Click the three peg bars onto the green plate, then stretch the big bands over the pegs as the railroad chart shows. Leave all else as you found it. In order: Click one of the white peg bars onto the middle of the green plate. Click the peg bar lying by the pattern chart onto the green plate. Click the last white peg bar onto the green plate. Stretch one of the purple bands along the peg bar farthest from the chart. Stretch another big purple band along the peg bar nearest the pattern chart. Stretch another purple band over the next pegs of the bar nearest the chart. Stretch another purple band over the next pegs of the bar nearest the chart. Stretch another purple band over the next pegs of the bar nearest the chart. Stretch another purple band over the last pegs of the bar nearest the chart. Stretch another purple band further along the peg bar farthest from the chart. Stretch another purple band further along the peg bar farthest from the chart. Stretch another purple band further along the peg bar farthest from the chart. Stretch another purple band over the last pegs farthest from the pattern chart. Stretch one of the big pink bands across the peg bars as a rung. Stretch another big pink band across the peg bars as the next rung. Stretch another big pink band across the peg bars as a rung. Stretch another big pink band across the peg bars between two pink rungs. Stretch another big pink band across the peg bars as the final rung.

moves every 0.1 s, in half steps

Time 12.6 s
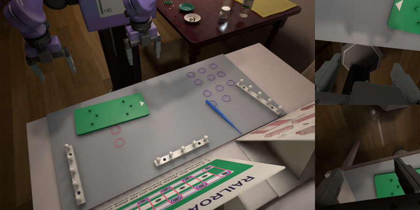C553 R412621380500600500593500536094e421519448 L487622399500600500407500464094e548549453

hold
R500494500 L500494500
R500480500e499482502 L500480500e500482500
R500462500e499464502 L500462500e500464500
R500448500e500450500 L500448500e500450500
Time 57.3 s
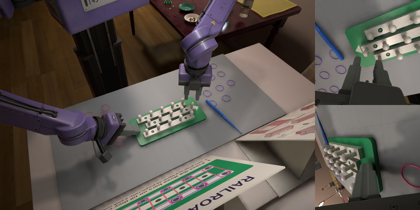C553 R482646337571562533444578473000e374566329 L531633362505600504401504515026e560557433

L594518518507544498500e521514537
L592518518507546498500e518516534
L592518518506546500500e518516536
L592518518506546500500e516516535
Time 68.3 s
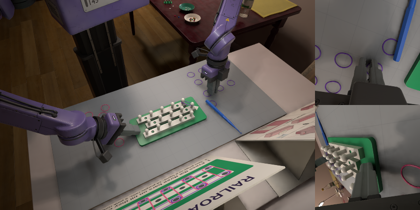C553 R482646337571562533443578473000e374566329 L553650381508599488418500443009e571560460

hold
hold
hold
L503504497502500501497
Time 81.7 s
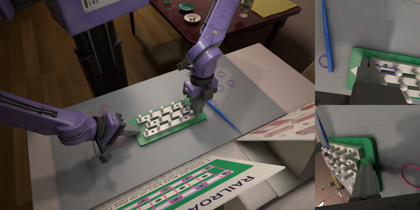C553 R482646337571562533444578474000e374566329 L533641351505599487410499457002e559560432

L515518473
L514504462
L496498462e478508474
L478498465e477508476
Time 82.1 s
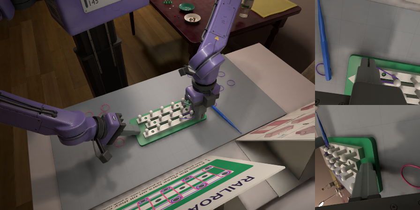C553 R482646337571562533444578474000e374566329 L534642347505599488410499457002e557561429

L477500477
hold
hold
hold
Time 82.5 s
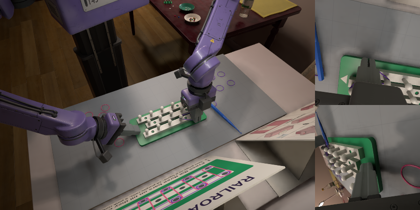C553 R482646337571562533444578473000e374566329 L531642345506599488410500457002e555562427

hold
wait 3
L501502496500500500510
L501502496500500500508
hold
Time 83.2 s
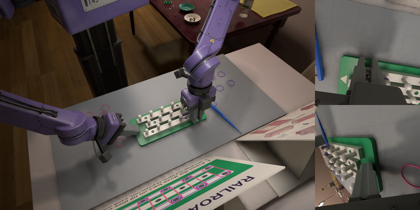C553 R482646337571562533444578473000e374566329 L531642345506599488410500457009e555562426

hold
L503498497
L503482497
L506462502
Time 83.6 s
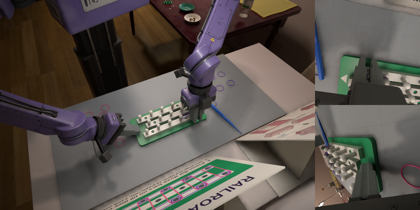C553 R482646337571562533444578473000e374566329 L531640344506599488410500457009e555561426

L513440512
L529438530e532464537
L551464557e547478566
L572498581e554494586
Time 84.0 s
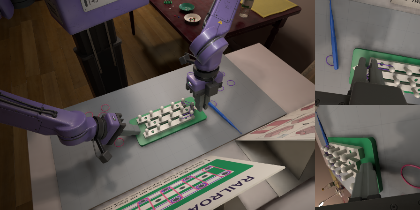C553 R482646337571562533444578474000e374566329 L536631351506599487410500457009e559556432

L583522594e556504603
L588532599e549510606
L585534601e542510610
L586534599e532506606
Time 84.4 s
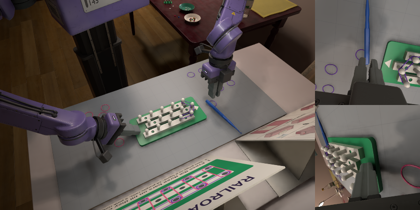C553 R482646337571562533444578474000e374566330 L550636368506599487410500457009e568557450

L583534596e524510606
L576534590
L567538577
L554542562
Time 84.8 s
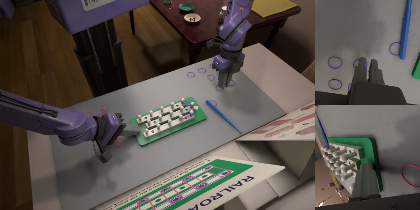C553 R482646337571562533443578473000e374566329 L563641383506599487410500457009e571558466

L537548541
L523550523
L513544507
L504534501
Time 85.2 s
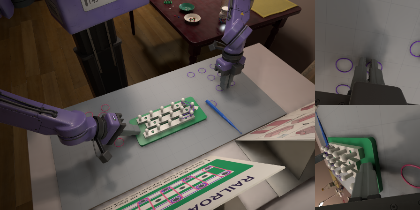C553 R482646337571562533443578473000e374566329 L566649387505599488410500457009e571560470

hold
L501510498
hold
hold
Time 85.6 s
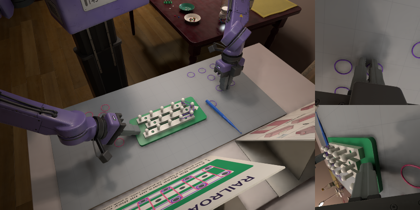C553 R482646337571562533444578473000e374566329 L566650387506599488410500457009e571561470

hold
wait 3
L502506499500502500497
hold
L501506498500500500497
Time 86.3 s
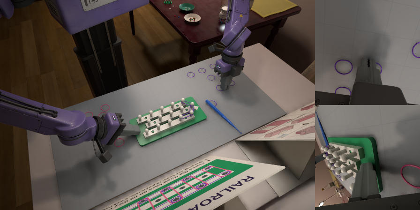C553 R482646337571562533444578473000e374566329 L566650387506599488409500458003e571561470

hold
hold
hold
L499498496
L493482494501500502505e501496504
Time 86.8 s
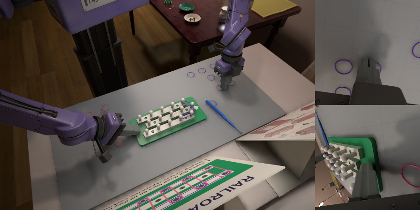C553 R482646337571562533444578473000e374566329 L566650387506599488409500458001e571561470

L486468490e501496504
L477460484e501490496
L466458481500500500500
L457452474
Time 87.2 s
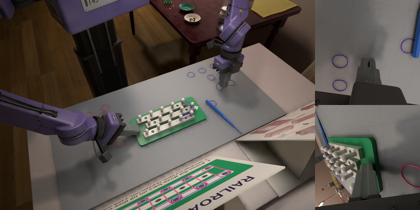C553 R482646337571562533444578473000e374566329 L563644386506599488409500457001e572559469

L448444468
L436438450
L424438435e491474430
L413444422e484478411
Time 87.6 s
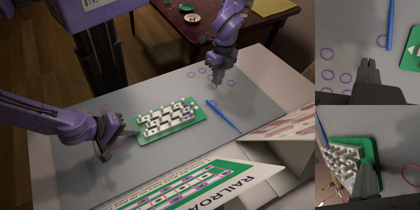C553 R482646337571562533444578473000e374566329 L552634379506599487409500457001e571555462

L405458413e476484401
L400474408e467490390
L396490407e456498383
L395500404e445502385
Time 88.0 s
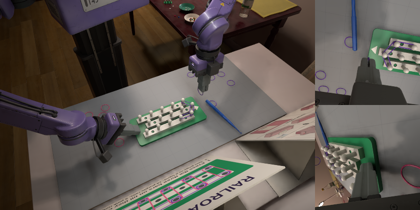C553 R482646337571562533444578473000e374566329 L536628364506599488409500457001e566552445

L395506404e438506389
L395510404e428512395
L400510408e424510402
L408508416e423514414
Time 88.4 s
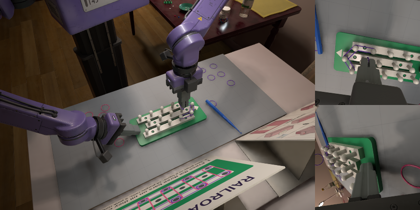C553 R482646337571562533444578473000e374566329 L518629349506599488409500457001e555554426

L424508428e428512428
L440506443e441512448
L463506461
L481504478
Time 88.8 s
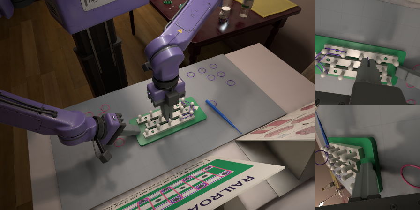C553 R482646337571562533444578474000e374566329 L506629339506599488409500457001e544555416

hold
hold
L503502497
hold
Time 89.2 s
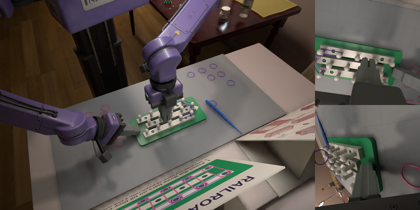C553 R482646337571562533444578473000e374566329 L505629338506599487409500458001e543556415

hold
hold
hold
L503526497
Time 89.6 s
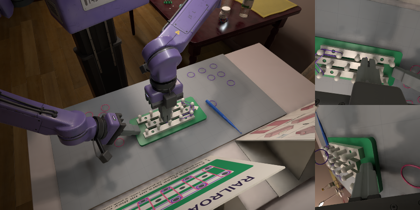C553 R482646337571562533444578474000e374566329 L505629338506599487409500458001e543556415

L507546498
L521550506
L538536514e521520516
L549518519e534512527
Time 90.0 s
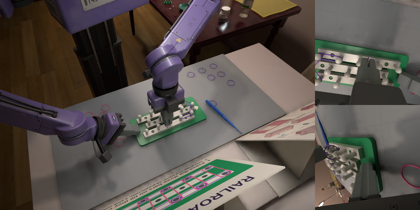C553 R482646337571562533444578474000e374566329 L508636339506599488409500458001e544558416

L552510522
L554504522
L554502522
L558500523
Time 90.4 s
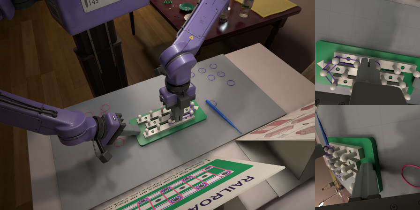C553 R482646337571562533444578474000e374566329 L516637343506599487409500458001e550559421

L558500523e534500538
L547504518
L532512512
L517522506
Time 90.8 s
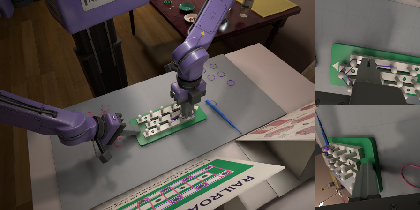C553 R482646337571562533444578474000e374566329 L524637346505599487409499458002e555559426

L507530506
L505534497
L509530490
L513510481
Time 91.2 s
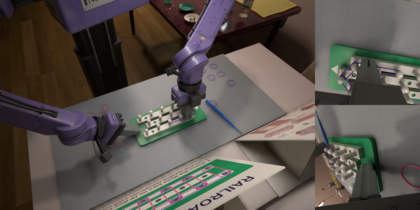C553 R482646337571562533444578474000e374566329 L524641347505599487409499458002e554561426

L512492476
L511490472
L506498469
L491508471e477514476
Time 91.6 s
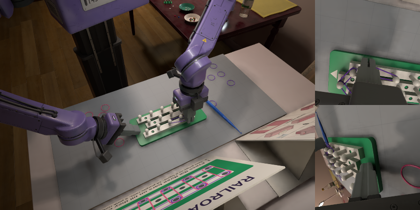C553 R482646337571562533444578473000e374566329 L525640343505599488409499458002e552561424

L480512474
L478512482
hold
hold
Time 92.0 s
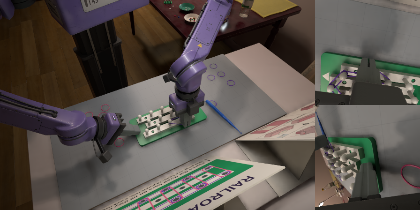C553 R482646337571562533444578473000e374566329 L522642340506599488409500458002e549562421

hold
hold
L502502494500500500510
L502502494500500500508
hold
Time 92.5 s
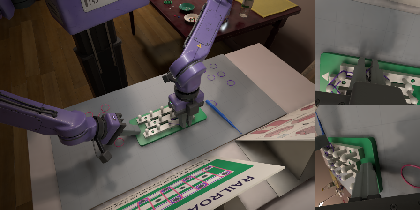C553 R482646337571562533444578473000e374566329 L522642340506599488409500458012e549562421

hold
L503494497
L503478497
L503456503
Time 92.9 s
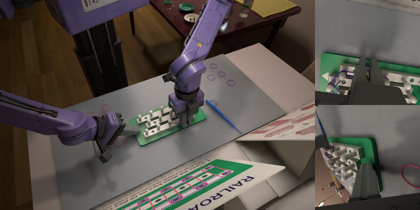C553 R482646337571562533444578473000e374566329 L522640340506599488409500458009e549562421

L505436514e522466518
L512438540
L522464574
L531496603
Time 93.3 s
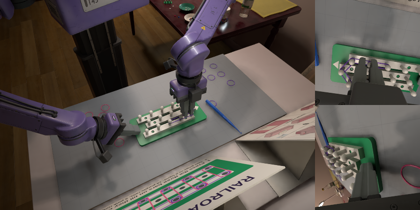C553 R482646337571562533444578474000e374566329 L523631346506599487409500458009e555556426

L535518619e566490596
L536526625e562502605
L534530625e553506605
L534530625e546504609
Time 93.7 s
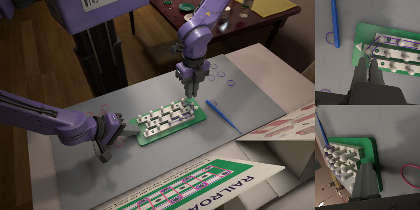C553 R482646337571562533444578474000e374566329 L529633366506599487409500458009e565554443

L534530625e537506611
L534528625e530508615
L534528625e522510621
L533528618
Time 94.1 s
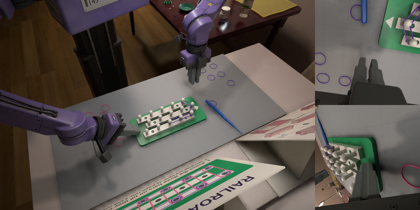C553 R482646337571562533444578474000e374566329 L534638387506599487409500458009e571556462

L530526607
L524522589
L519518569
L513512547
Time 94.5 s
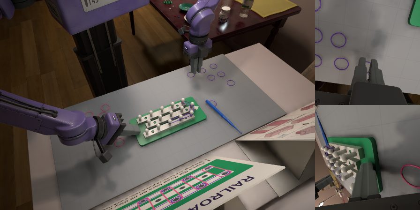C553 R482646337571562533443578473000e374566329 L538641404506599487409500458009e571556480

L509508523
hold
hold
hold
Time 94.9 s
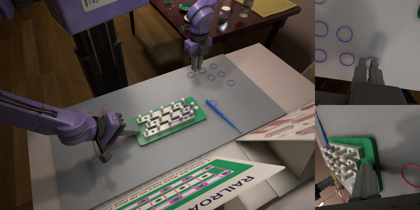C553 R482646337571562533444578473000e374566329 L539642407506599488409500458009e571557483

L502516499
L504530501
L504540501
L504540499
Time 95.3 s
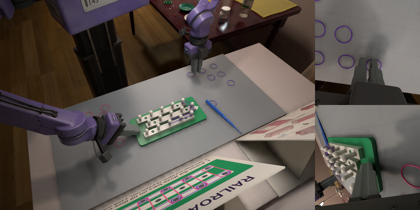C553 R482646337571562533444578473000e374566329 L539646407506599488409500458009e571558482

L502532499
L501524498
L503514497
hold
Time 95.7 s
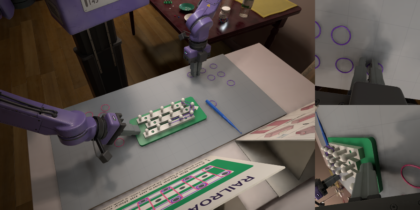C553 R482646337571562533444578473000e374566329 L539650407506599488409500458009e571559481

hold
hold
L503504497500500500497
hold
L501504496500500500497
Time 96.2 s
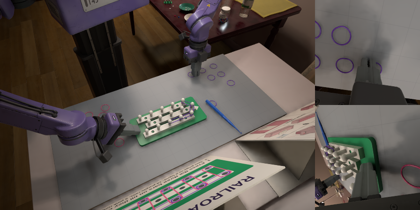C553 R482646337571562533444578473000e374566329 L540650407506599488409500458003e571559481

hold
hold
hold
L499496496
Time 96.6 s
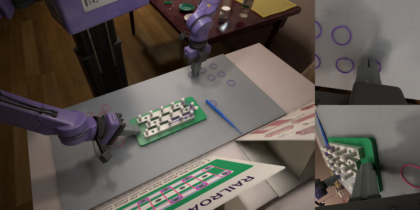C553 R482646337571562533444578473000e374566329 L540650407506599488409500458001e571559481

L493478494500500500505e500500508
L484466490e501494498
L475462485e503492490
L466458481
